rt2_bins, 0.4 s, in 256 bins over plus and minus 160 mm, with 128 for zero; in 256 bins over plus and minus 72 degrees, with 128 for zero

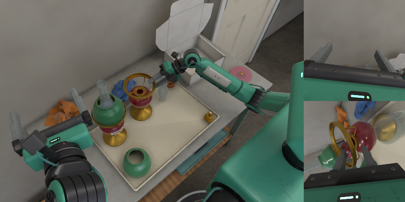R 650 -84 222, 35 74 -58, -24 -53 -82, 40. L 452 377 690, 98 -19 -7, -19 -98 2, 110. Base. Camera 103 391 1101, 44 -37 -82, -64 -77 1

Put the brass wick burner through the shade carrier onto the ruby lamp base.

0 91 84 136 116 126 145 162 128 128 128 128 128 128 0 128 128 128
